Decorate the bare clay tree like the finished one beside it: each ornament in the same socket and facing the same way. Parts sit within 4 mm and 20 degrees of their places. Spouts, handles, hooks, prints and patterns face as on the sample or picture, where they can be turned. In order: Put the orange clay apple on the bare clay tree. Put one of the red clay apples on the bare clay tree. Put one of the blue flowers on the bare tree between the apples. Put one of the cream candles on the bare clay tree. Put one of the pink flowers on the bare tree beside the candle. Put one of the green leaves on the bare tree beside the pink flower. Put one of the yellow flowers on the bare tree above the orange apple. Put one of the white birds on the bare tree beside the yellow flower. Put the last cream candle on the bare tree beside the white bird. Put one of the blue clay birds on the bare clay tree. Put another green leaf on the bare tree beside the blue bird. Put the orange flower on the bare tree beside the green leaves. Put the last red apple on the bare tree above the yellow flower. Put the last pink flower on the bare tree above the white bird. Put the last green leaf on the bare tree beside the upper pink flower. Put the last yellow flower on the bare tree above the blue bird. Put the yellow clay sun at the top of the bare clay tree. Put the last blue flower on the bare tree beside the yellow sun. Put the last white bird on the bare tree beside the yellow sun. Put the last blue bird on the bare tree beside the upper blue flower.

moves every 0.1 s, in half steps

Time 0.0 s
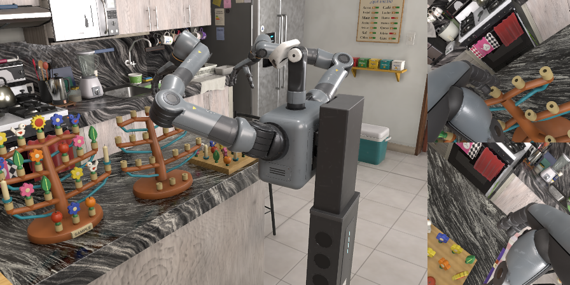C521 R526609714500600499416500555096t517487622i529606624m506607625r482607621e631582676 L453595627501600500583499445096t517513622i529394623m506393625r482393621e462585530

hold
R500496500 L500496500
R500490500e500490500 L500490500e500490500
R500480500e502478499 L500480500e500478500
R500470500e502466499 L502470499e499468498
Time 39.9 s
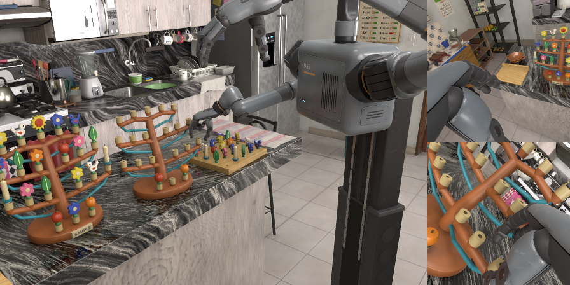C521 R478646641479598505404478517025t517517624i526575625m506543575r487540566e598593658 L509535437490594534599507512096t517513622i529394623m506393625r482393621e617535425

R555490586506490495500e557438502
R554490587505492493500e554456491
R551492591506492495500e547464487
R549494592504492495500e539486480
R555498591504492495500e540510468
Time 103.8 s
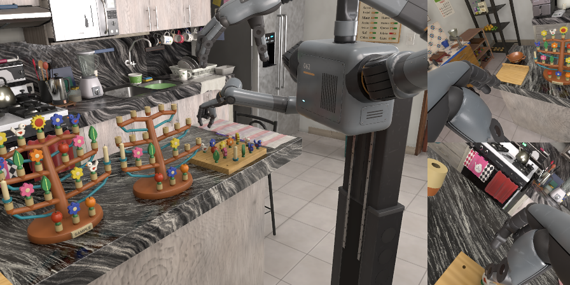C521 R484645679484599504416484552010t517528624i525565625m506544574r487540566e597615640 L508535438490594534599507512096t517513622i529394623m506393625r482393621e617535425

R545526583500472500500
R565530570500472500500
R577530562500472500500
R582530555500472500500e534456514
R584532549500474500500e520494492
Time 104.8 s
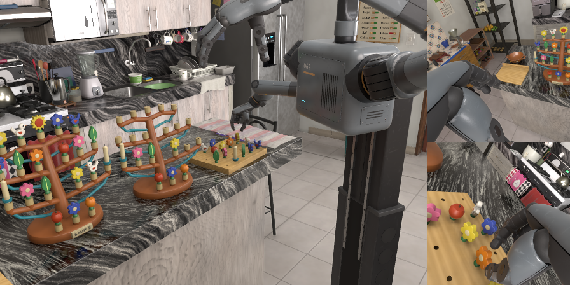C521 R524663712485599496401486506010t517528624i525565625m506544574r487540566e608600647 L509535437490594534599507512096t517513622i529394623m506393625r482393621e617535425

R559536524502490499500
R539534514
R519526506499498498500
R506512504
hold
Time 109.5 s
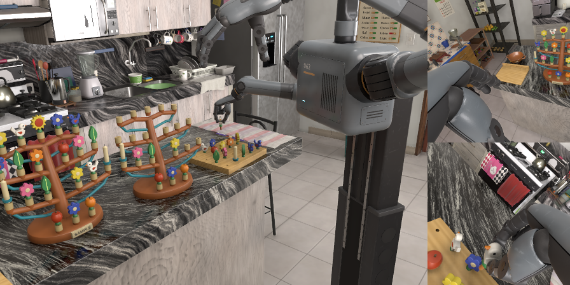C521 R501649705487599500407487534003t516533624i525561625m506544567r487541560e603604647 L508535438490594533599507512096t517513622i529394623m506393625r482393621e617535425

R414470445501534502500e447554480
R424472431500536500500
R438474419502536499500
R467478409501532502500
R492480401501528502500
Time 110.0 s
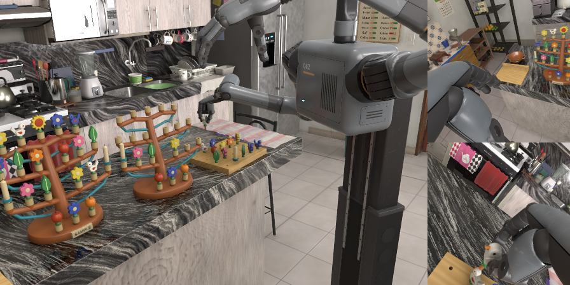C521 R483642683487599505423486563003t516533624i525561625m506544567r487541560e592618639 L508535437490594533599506512096t517513622i529394623m506393625r482393621e617535425

R509484399500524500500
R517486397500522500500
R512486395499522498500
R499486397501522497500e479526464
R474486405501524497500e446528474
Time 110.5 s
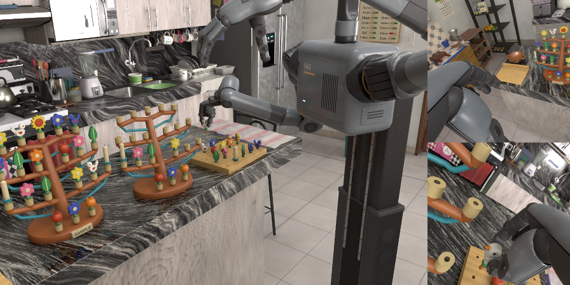C521 R485637655488599509439486578003t516533624i525561625m506544567r487541560e590626626 L509535437490594533599507512096t517513622i529394623m506393625r482393621e617535425

R450486411499528498500e411530476
R435488417499526498500
R431492423499524498500
R438504449499518498500
R449516475500512500500
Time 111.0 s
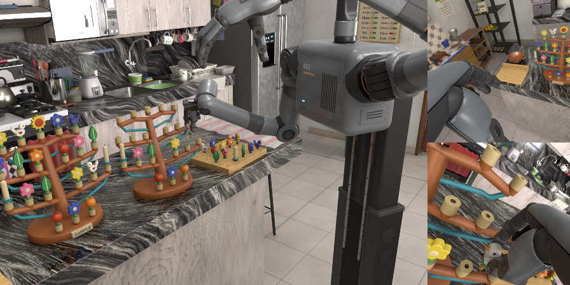C521 R470635637490599510456486589003t516533624i525561625m506544567r487541560e565632618 L508535437490594533599507512096t517513622i529394623m506393625r482393621e617535425

R470524493
R488526504
R496518506
hold
hold
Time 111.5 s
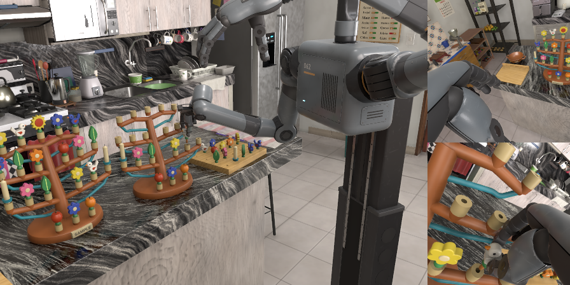C521 R465640637490599511458486590003t516533624i525561625m506544567r487541560e562632617 L509535438490594533599507512096t517513622i529394623m506393625r482393621e617535425

hold
R502502499
R503506501
R503508501
R501510502
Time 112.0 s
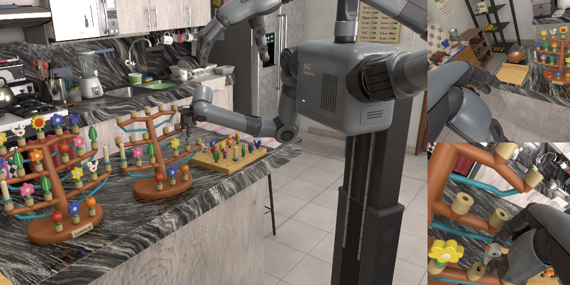C521 R465641636490599511458486590003t516533624i525561625m506544567r487541560e563633616 L509535437490594534599507512096t517513622i529394623m506393625r482393621e617535425

R500512500e503498505
R500514500
R500508500
hold
hold
R500506500
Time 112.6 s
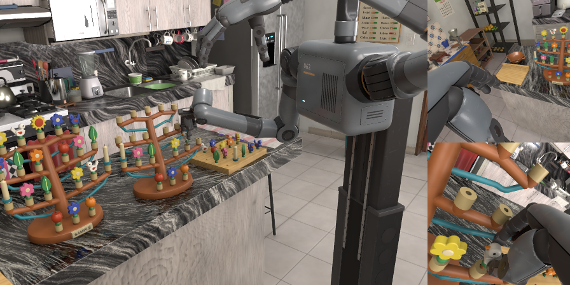C521 R465644636490599511458486590003t516533624i525561625m506544567r487541560e564632617 L509535437490594534599507512096t517513622i529394623m506393625r482393621e617535425

R499514498
R499516498
R500512500
R500506500
R500502500
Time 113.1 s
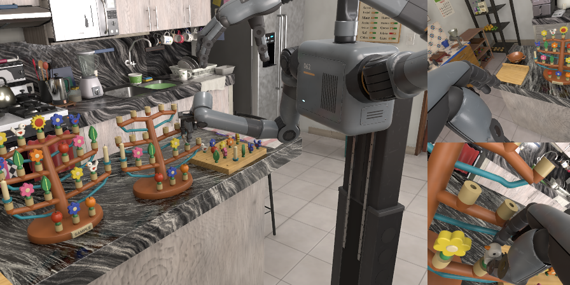C521 R465647636490599511458486590003t516533624i525561625m506544567r487541560e565633617 L508535437490594534599507512096t517513622i529394623m506393625r482393621e617535425

hold
hold
Rt501503499i500497499
Rt500499500i500499500
R502500499i500501500
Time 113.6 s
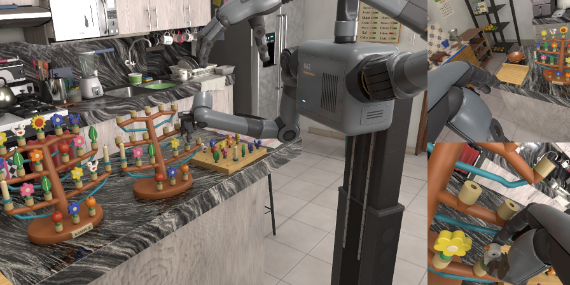C521 R465647636490599511458486590004t516532624i525561625m506544567r487541560e565633617 L509535437490594534599507512096t517513622i529394623m506393625r482393621e617535425

Rt500499500i500502500
Rt500498500i500503500
Rt500497500i500503500
Rt500496500i500503500m500500501r500500501
Rt501497500m500500504r500499504
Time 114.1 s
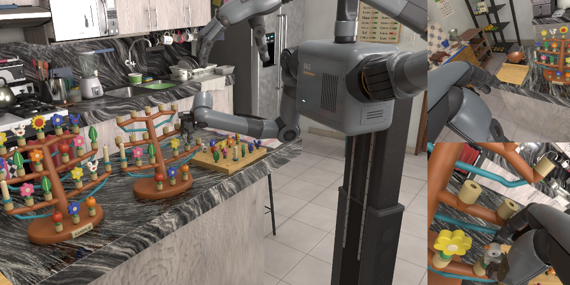C521 R465647636490599511458486590010t516528624i525566625m506544568r487541561e565633617 L509535437490594534599507512096t517513622i529394623m506393625r482393621e617535425

Rm500500506r500499505
Ri500499500m500500505r500499504
Ri500499500m500500504r500500503
hold
R500492500
R500480500
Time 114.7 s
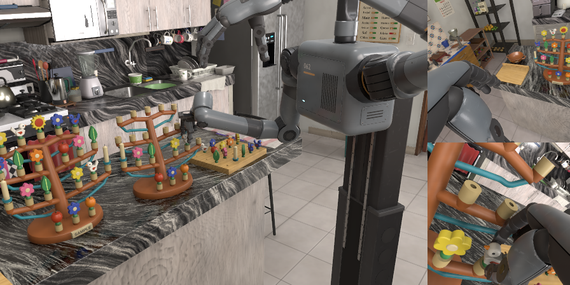C521 R465646636490599511458486590011t517527624i525565625m506543575r487540566e565633617 L509535437490594534599507512096t517513622i529394623m506393625r482393621e617535425

R503462496
R507446492
R524448499499506498500
R555468515500514496500e518500504
R574498534502522495500e541500506
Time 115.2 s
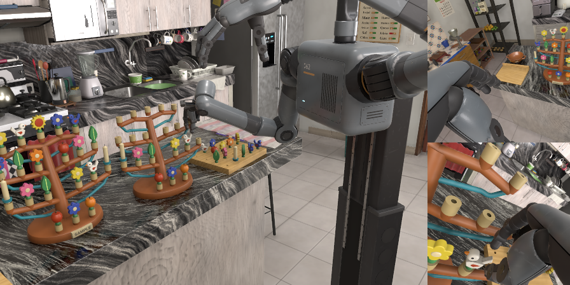C521 R471635636492599511462487592011t517527624i525565625m506543575r487540567e564633617 L508535437490594534599507512096t517513622i529394623m506393625r482393621e617535425

R576524556501528493500e549500504
R570538567500532491500
R566546572500534491500
R565548570500536491500
R566548567499536489500
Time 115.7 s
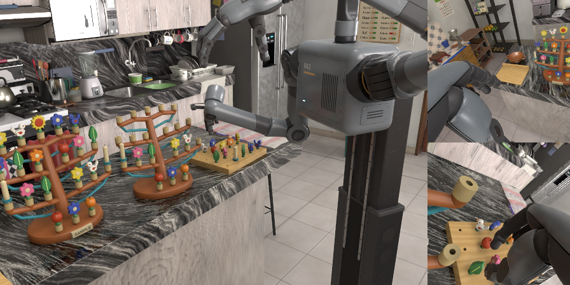C521 R491645654502599512490489599011t517527624i525565625m506543575r487540567e576633616 L509535438490594534599507512096t517513622i529394623m506393625r482393621e617535425

R572546557499534489500e530498498
R581544548498530492500e543496496
R584542540499526494500e550494488
R580542533500520496500e550494483
R564540524498514496500e544494484
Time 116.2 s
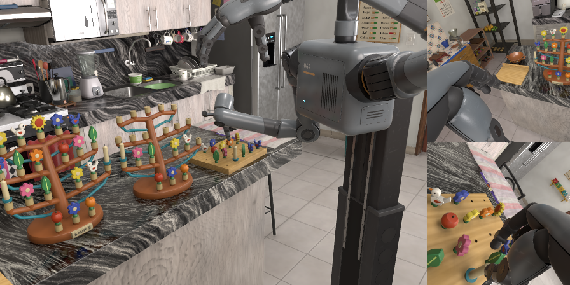C521 R510656666512599509514490599011t517527624i525565625m506543575r487540567e587631613 L509535437490594534599507512096t517513622i529394623m506393625r482393621e617535425

R541536515
R522524509
hold
R501502502
hold
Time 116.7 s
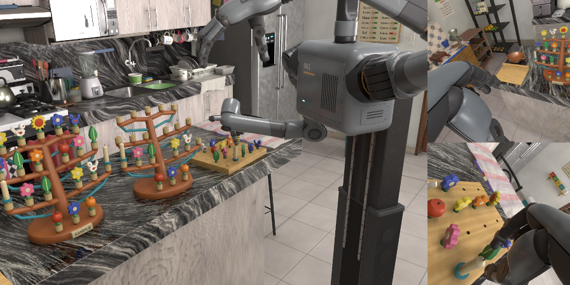C521 R518662669513599507518491598011t517527624i525565625m506543575r487540567e592630612 L508535437490594534599507512096t517513622i529394623m506393625r482393621e617535425

hold
R496508500502500499500t500498500i500502500
R494516501503500501500
R494524501503500501500
R497530499
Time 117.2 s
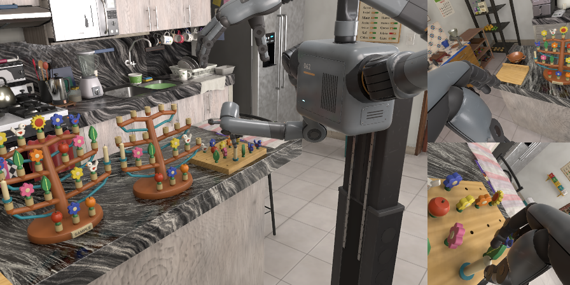C521 R517665669513599509518489598013t517525624i525567625m506543575r487540567e591631611 L509535437490594534599507512096t517513622i529394623m506393625r482393621e617535425

R497532499e506496512
R500530500e511490526
R501524502e511490526
R500518500e506494517
R500510500e503498510
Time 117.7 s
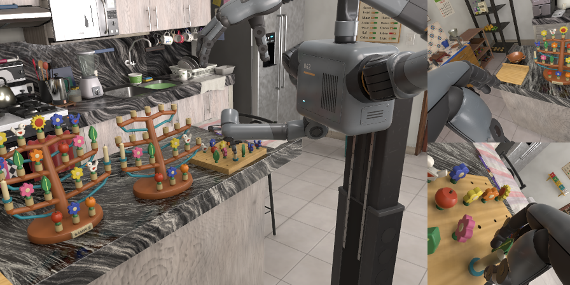C521 R517673669513599509518489598013t517525624i525567625m506543575r487540567e593629616 L509535438490594533599507512096t517513622i529394623m506393625r482393621e617535425

hold
hold
hold
Rt500504500i500496500
Rt500507500i499494500e501496506
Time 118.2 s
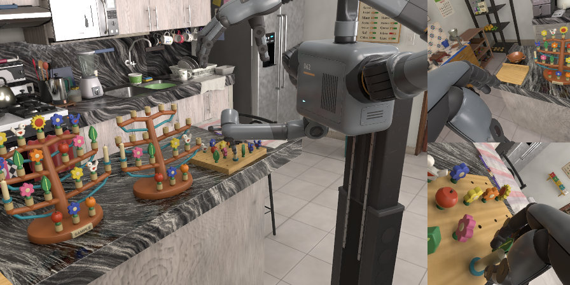C521 R517673669513599509518489598011t517527624i525565625m506543575r487540567e593629616 L509535437490594534599507512096t517513622i529394623m506393625r482393621e617536424

Ri499494500
Rt500506500i499493500e503496510
Rt500505500i499493500
Rt501502499i500497499
Rt501505498i500495497m500500498r500500498
